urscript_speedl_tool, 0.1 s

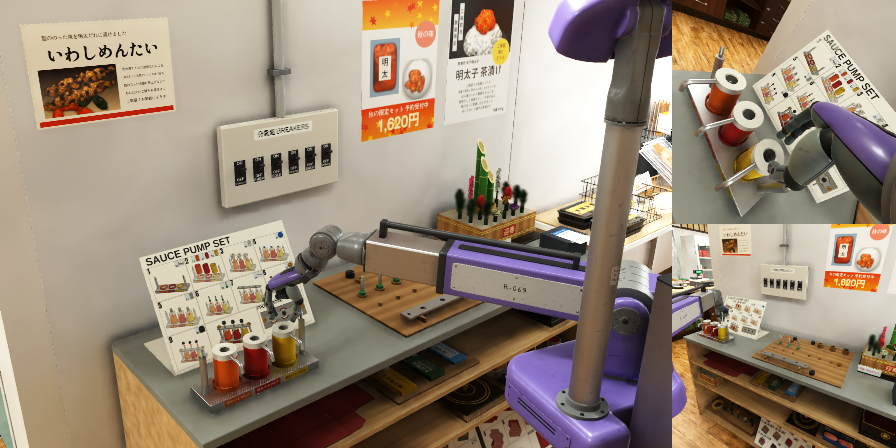R -131 775 1409, 0 100 0, -93 0 36, 35, tips 15 22 122, 24 72 123, 6 72 123, -9 30 75, -18 31 67. Base. Camera 925, 0 36 93, 100 0 0

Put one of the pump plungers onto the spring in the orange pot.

speedl(in_tool([-0.036, -0.003, -0.030, 0.00, 0.00, 0.00]), a=5)
rq_move(161)
set_thumb([0.003, 0.009, 0.000])
set_index([0.000, 0.000, 0.000])
set_middle([0.000, -0.010, 0.000])
set_ring([-0.001, -0.002, 0.015])
set_little([-0.002, 0.006, 0.017])
set_base([0.000, 0.000, 0.00])
